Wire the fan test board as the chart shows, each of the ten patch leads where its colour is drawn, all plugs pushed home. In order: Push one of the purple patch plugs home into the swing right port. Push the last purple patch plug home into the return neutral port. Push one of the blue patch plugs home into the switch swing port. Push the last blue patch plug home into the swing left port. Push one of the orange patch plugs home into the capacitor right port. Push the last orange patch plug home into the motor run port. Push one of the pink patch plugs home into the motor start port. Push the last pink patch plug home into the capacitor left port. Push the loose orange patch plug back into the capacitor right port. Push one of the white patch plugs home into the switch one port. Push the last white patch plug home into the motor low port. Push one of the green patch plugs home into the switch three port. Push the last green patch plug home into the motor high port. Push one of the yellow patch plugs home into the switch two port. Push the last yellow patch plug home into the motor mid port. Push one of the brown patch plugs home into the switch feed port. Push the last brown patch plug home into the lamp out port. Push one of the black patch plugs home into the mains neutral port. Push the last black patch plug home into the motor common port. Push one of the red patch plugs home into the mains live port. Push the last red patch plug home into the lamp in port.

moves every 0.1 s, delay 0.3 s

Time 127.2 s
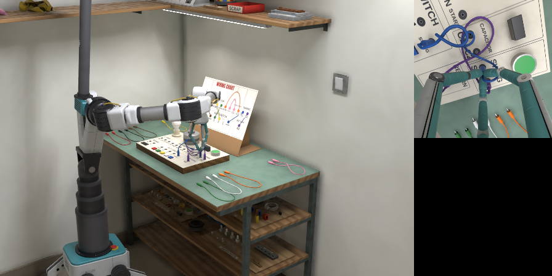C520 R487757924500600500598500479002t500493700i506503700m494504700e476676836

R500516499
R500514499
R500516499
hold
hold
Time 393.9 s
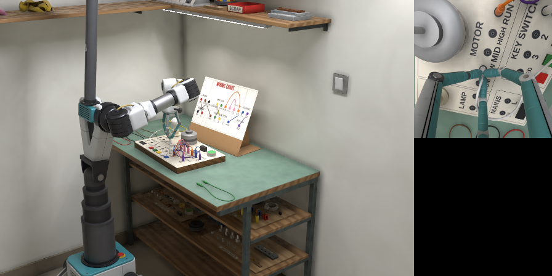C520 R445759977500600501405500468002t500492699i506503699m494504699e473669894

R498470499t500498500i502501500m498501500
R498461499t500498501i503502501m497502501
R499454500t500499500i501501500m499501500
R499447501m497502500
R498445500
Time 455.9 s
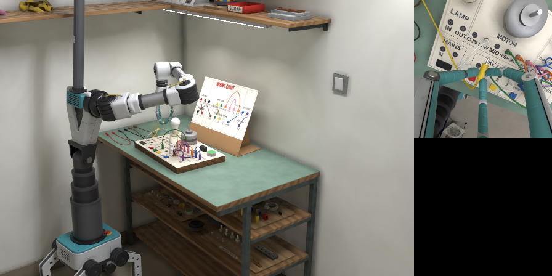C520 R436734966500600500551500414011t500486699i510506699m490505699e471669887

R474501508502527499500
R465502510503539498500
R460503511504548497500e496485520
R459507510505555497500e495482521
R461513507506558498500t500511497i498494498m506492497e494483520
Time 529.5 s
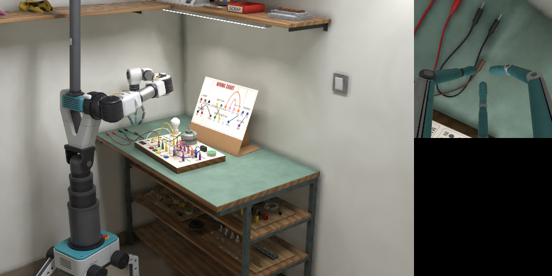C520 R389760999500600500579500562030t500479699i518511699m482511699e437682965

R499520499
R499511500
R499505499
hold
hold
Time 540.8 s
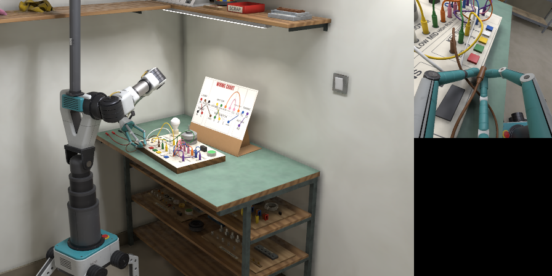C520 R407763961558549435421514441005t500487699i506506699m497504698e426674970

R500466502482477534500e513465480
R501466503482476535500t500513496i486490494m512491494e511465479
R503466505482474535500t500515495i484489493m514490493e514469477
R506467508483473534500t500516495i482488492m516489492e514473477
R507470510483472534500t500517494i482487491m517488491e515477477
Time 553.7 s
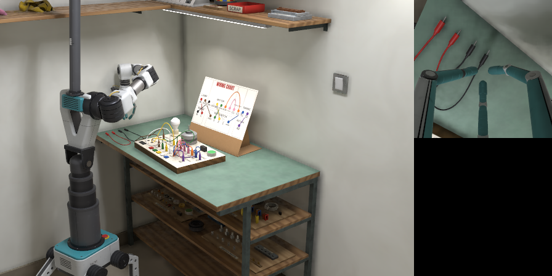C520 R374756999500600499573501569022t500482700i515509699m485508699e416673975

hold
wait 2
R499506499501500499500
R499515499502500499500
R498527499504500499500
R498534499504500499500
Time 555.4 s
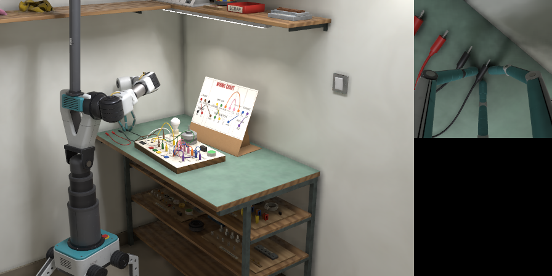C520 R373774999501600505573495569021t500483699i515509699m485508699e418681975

hold
R500501500t500504500i496498500m504498500
Rt500501500i496498500m504498500
Ri501500500
Rt500504499i497497499m503498499
Rt500507498i494496497m505497497
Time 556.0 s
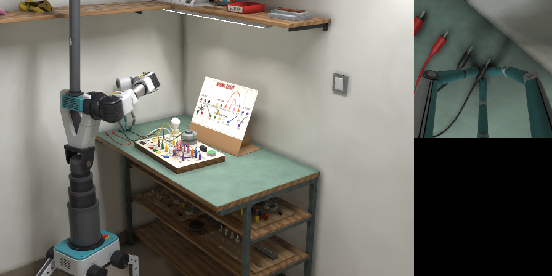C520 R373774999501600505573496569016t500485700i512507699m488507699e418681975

hold
Rm504496498
Ri499498500
hold
Ri499497500m503495499
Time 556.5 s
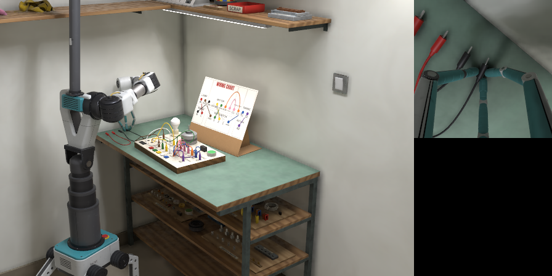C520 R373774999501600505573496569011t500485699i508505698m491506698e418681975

hold
hold
R500499500t500510497i495495498m507493497
R500498500i494494497m508492496
R500493498499500499500t500511496
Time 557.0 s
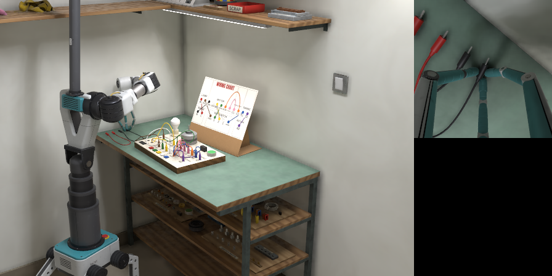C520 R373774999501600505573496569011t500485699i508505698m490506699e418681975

R499487496t500508498i499496499m503494498
R499480491498501500500
R500476486498503501500
R502474477497510501500t500509497i499496499
R503475468498518501500
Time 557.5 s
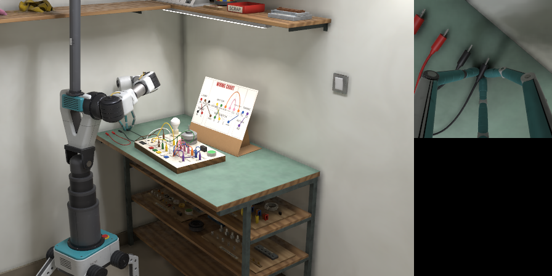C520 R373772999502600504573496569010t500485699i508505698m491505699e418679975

R503478458499530501500e527472480
R504482450500540500500e528468477
R505485444500550500500e528465474
R505488442501557499500
R505489441502562500500t500510497i498495499m504492498
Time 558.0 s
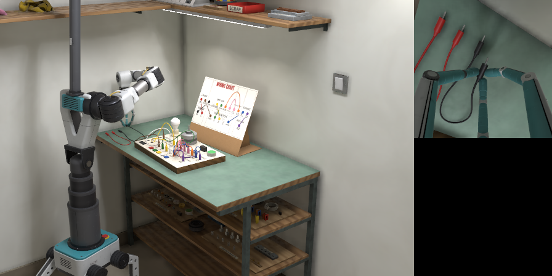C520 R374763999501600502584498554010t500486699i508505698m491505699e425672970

R504489441503563500500t500511496i497494498m505491497
R505486443503563500500i496493497m507491496e514461468
R506482447503563500500t500510497i496493498e510459467
R508475454503563501500e505458466
R511469460504563501500m506491497e504458463
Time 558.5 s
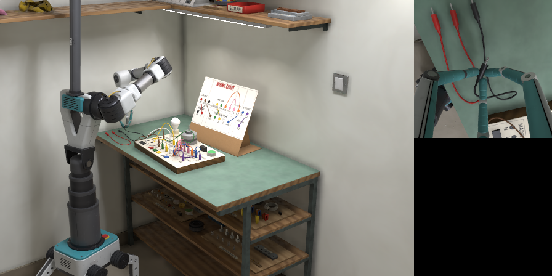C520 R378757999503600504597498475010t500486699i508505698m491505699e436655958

R515464467504563501500e502458460
R519462471505563501500
R524466473505563501500
R530472472506563502500
R535481469506561502500e515483451
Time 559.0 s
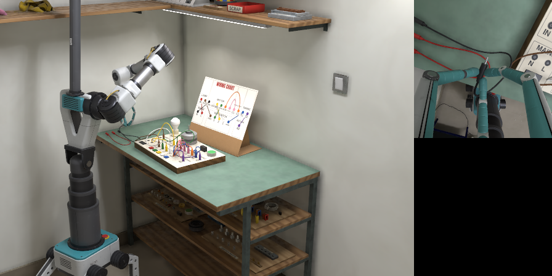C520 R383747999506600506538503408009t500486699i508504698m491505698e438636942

R539489465506557502500e529500451
R542497463505549502500e540516453
R542504462504541501500e543524454
R535513462503529501500e540530460
R526523462502519500500t500509498i499495499m504493498e534530467
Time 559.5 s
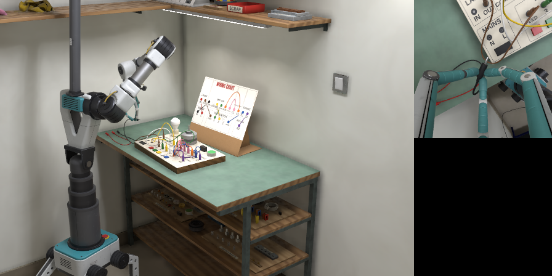C520 R396736987509599508450511414009t500486699i508504698m491505698e443625921

R514534464t500508498i500496499m502494498e530534480
R505542467e525534491
R496544471t500510496e517529502
R492540475e510522507
R491530481e510520506
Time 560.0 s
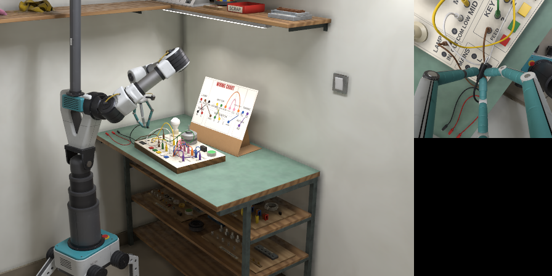C520 R411743971511599508419514443010t500485699i509504699m491505698e459637905

R492521486t500508497e511523505
R495512492e509518501
Re506512499
Rt500510497
hold
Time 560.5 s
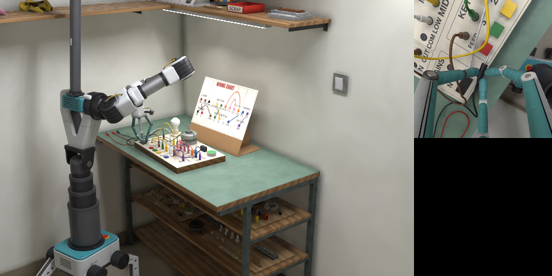C520 R410759961511599508419514443010t500486699i509504699m491505698e465647907

hold
R498503501499505498500t500507498i499496499
R496508501497509497500
R495512502496513496500
R495514502496513496500t500508498i499497499m502495499
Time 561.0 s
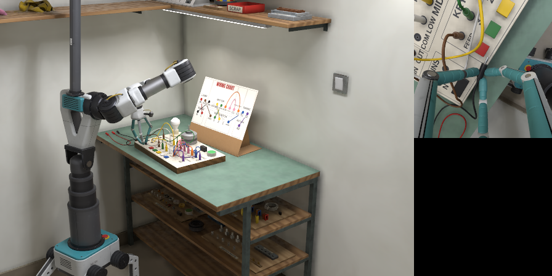C520 R409760960511599508419514443010t500486699i509504698m491505698e466650908

R497511501
R498507500
hold
R499501500500501500500t500507498
R499501500t500508498i498496499m503493498
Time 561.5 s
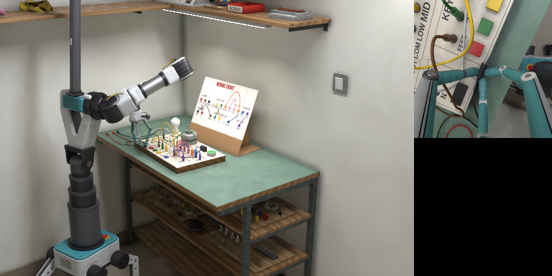C520 R408765960517599501412515456010t500486699i509505698m491505698e462650919

Rt500509498i497495499m504492498
Rt500509497
R499501500499500499500i498496499m503493498
R498501501496500496500t500507498i500497500m501495499
R497501503491501493500t500506499i501498500m500496500
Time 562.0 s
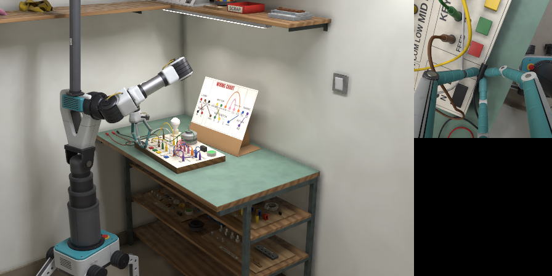C520 R408766960517599501411516457010t500486699i509504698m491505698e462650920

R495502505484503488500t500505499m500496500
R495503506479504484500t500504499i501499500m500497500e456500567
R494504507476505481500i501499500
R494505507475505480500t500503499m500498500
R494505506474506480500
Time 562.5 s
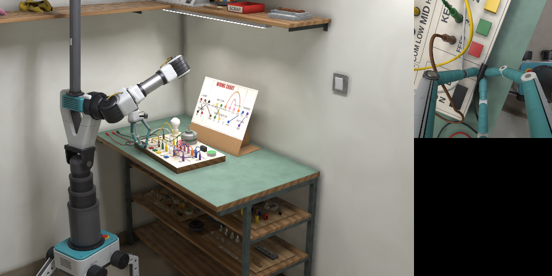C520 R408766960524597492412518457011t500486699i509505699m491506699e457649929

R495505506474506479500i500499500m499498500
R495506506474506479500t500502500m499499500
R496506506476506480500i498500500m500499500
R496505504479505483500i498499499
R497504503484504487500m500499500
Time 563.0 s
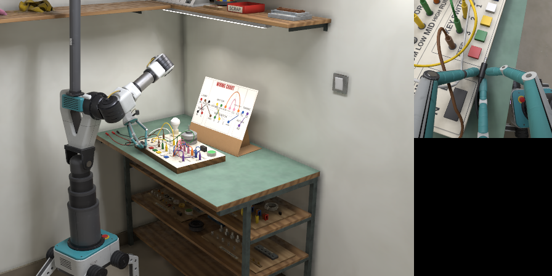C520 R408767961547577457415527456012t500486699i511506699m490506699e435655958

Rt500502499i498498499m500499500
R499501500496501496500
hold
Rt500502500
R499499500
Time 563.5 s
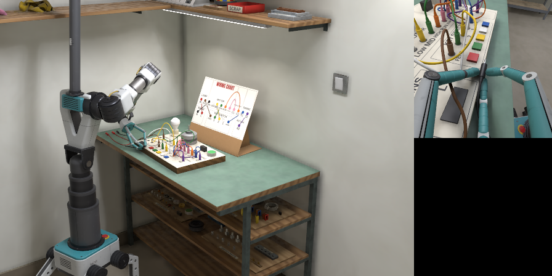C520 R408767961558548434419534453011t500486699i510506699m492506699e419669973

Rt500503499i496497498m502498499
R499497500t500508497i491494496m507495497
R499495499499499501500t500511496i486491494m512492495
R498491499497497504500
R497487499495495508500t500511497i487491495m511492495
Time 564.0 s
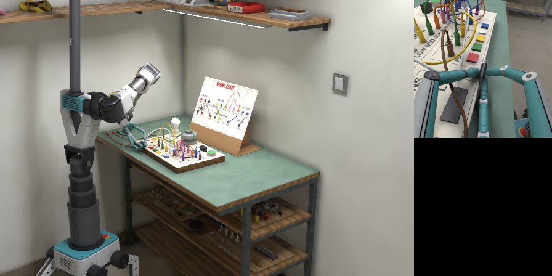C520 R408767961558547434419534453011t500487699i510506699m492506699e418670973

R497482500491491515500
R497478501487487521500
R498475501483482527500
R498473502480478531500
R499472503478475534500
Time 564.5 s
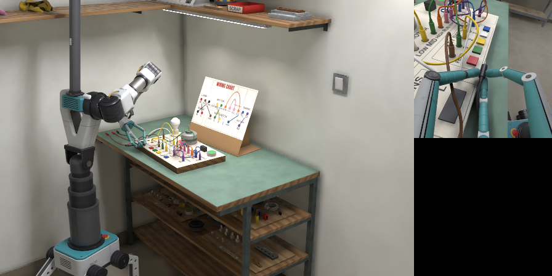C520 R407763961558549435419524447007t500488699i508506698m494505698e420667972

R499472503477474535500e512481486
R500473504478473535500e504471486
R500473506478472535500t500512496i487490494m511492495e503471486
R500475508479471534500t500513495i485489493m513491494e505476486
R502477511479471534500t500515494i483488492m515490493e507483487
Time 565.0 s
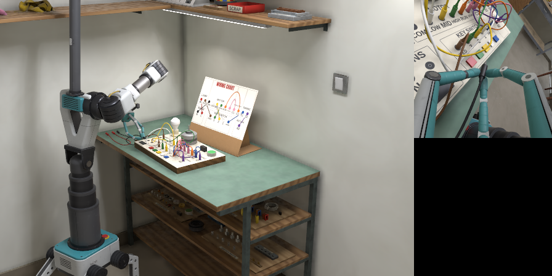C520 R407753962554556437441472424007t500488699i508507698m494505698e429663966

R503481515480470534500t500516494i482487491m516490492e504482488
R504484518480469534500t500510497i488490495m510493496e507490490
R505488521481468533500e505492492
R506491522481468533500m510494496e507498494
R506494523482467532500i489490495e507500495
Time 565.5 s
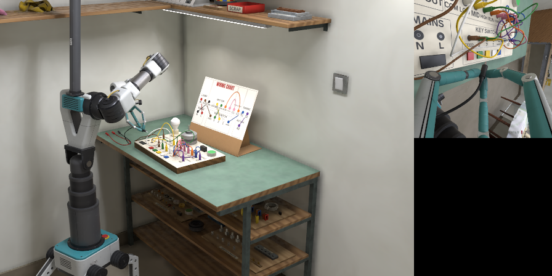C520 R408743966550563441500431427006t500489698i507507698m494504698e431652960

R506495524482466532500e505499496
R506496524483465532500i489489495e506504498
R506497523484465532500e508507498
R505501521484465531500e506506499
R505506517485465530500e507508499
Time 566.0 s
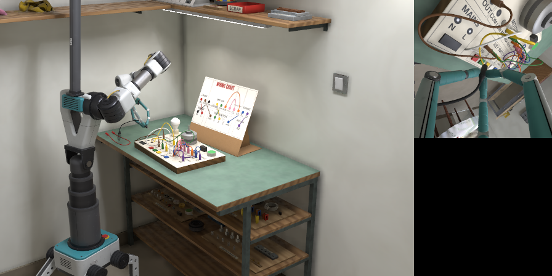C520 R410740976544570444563431463007t500488699i507507699m494504698e433650957

R503514513487467527500
R501523509489471523500
R501530505492477518500
R500533502494484512500
R499529500497491507500
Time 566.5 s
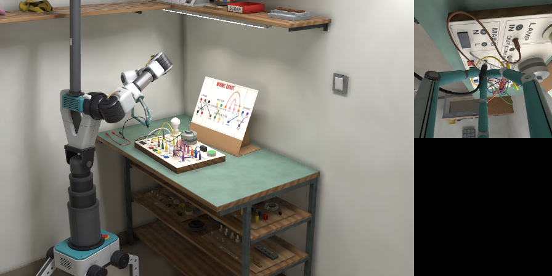C520 R412742985538577448592466517007t500488699i507507699m494504698e435653957

R498523499
R498514499500498501500
hold
hold
R499499500i489488494
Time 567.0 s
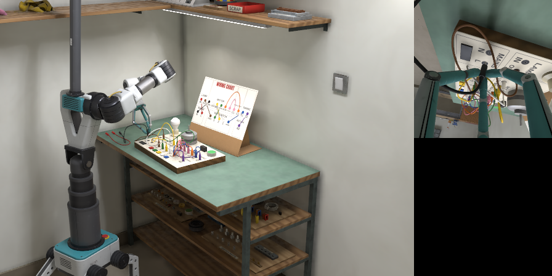C520 R413755986536579450590485541007t500488699i507507699m494504698e439663959

R499499500
R499499500500500501500
R499499499502500504500
R500499498504500507500
R502499498507500511500
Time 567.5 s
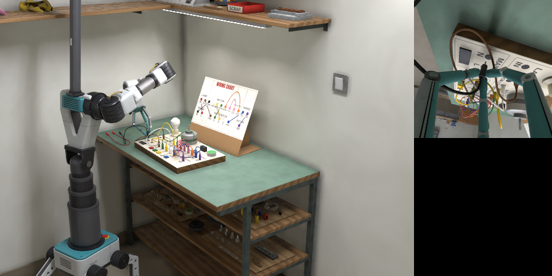C520 R413757986536579450590485542007t500488699i508506699m494504698e439664959

R504500500508501513500e526498474
R504501502507501510500m511495495e520500480
R503502503504501506500
R500504502
R499505501t500511496i487491494m510493496
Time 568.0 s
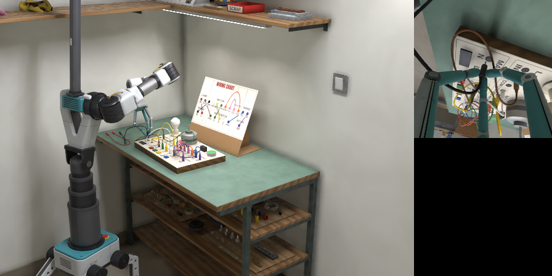C520 R413758986527586456591493541007t500488699i508506699m494504698e446663953

R499505501
R499503500
R499502500t500512496m512493495
Rt500513496i486488494m514492494
Rt500515495i484487492m516490493
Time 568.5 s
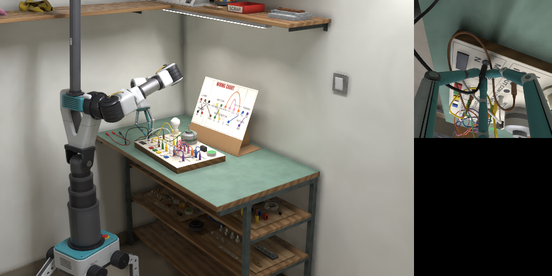C520 R414760987521588458592497540006t500488699i507507698m494504698e448664951

Ri483487491m517490492
hold
R499501499i483487492
R499502499501500500500
R499504499503500501500
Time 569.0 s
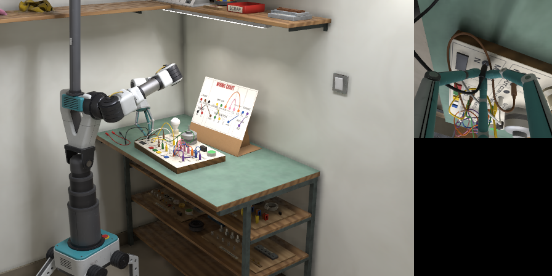C520 R414760988521588458592497540006t500489698i506507698m494504698e448665951

R500505498508500504500
R501505496513500506500
R502503495515500507500
R502502496513500507500
R501502498509500505500
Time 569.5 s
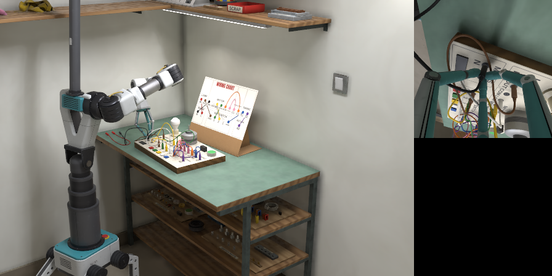C520 R413761988519591463592497540005t500489698i503508697m494503698e450665949

hold
hold
hold
R499501500500500499500i487487493m516492493
R500499500501500500500t500511497i492490496m511495496
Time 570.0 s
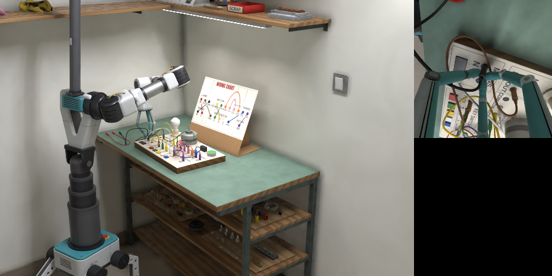C520 R414761987511597477592499540004t500489698i502507697m494503697e458664938

R500495499507500503500t500503499i502495500m501500500
R501490497514500507500t500498501i509499502m494504502
R500485496519500509500t500497501i510499502m493505502
R500483496518500509500i509499501m493504502
R499488497512500506500m497502501
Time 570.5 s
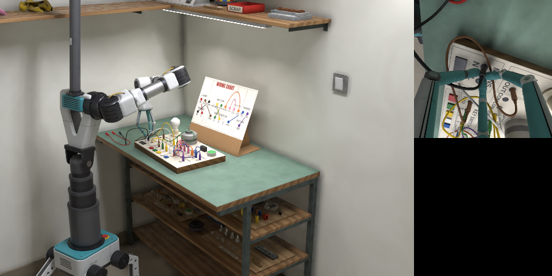C520 R414761988510598480592499540006t500488699i504508698m494503698e459664937

R499494499506500503500i500501500
Rm501500500
Rt500504500i497499500m503498500
Rt500506500i495497500m505497500
Rt500506500m505497500
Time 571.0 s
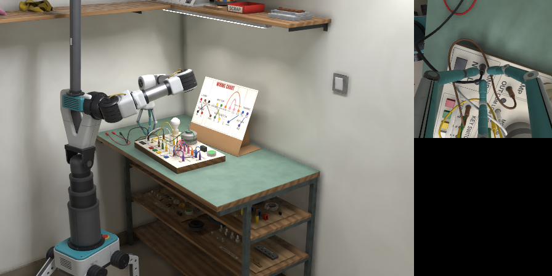C520 R414757988500600500592500539017t500485700i514507700m487508700e468664921

Rt500506500i495497500m505497500
Rt500506500i495497500m505497500
Rt500501500i495497500m501499500
Rt500505498i495497498m506496498
Rt500510496i489494495m512493495
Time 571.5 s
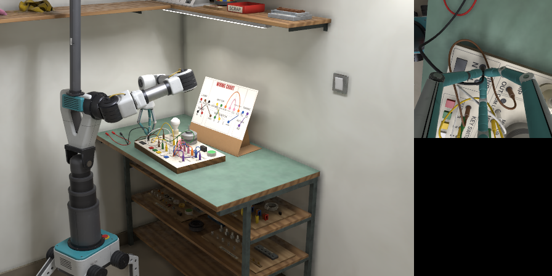C520 R413757988500600500592500539004t500492700i507504700m492505700e468664920

Ri491495496m511494496
R499501500t500509497
R499504500
R499507500e501501499
R500511500t500509497i490494496m511493496
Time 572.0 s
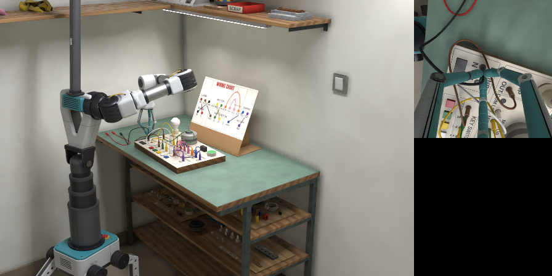C520 R413757988500600500592500539002t500494700i506504700m493505700e468664920

R500514499t500510497m512492495
R500517499t500511496i488493495m513491494
R500517499
R500518499
hold
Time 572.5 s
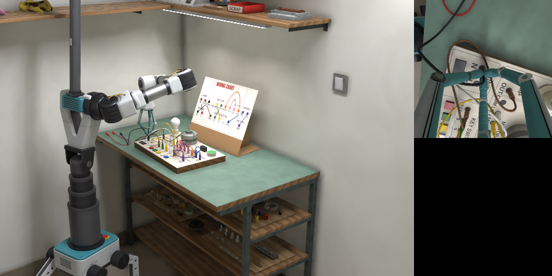C520 R413758988500600501592500539002t500494700i506504700m493505700e468664921

hold
hold
R502511499t500510497i489494496m512492496
R502509499i490495497m511493497
R501506499t500509498
R501502499i491495497m510494497
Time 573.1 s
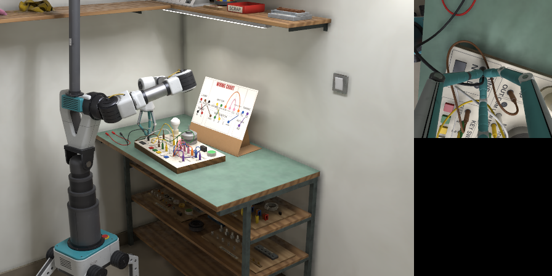C520 R413759988500600501592500539002t500494699i506503699m493505699e468665921

R501498499t500505498i495498498m506496498
R501493499t500496499i503502499m498501499
R500486499t500491499i508505500m492504500
R499479499t500491500i508506501m491505501
R498472499m494504501
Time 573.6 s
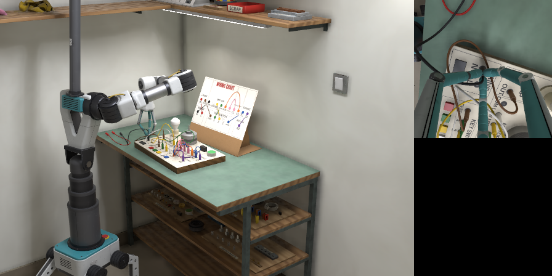C520 R413759988500600500592500539003t500492700i507503699m493504699e468665921

R497466501
R494459505e494480497
R489455510
R481454518t500501500
R473458527
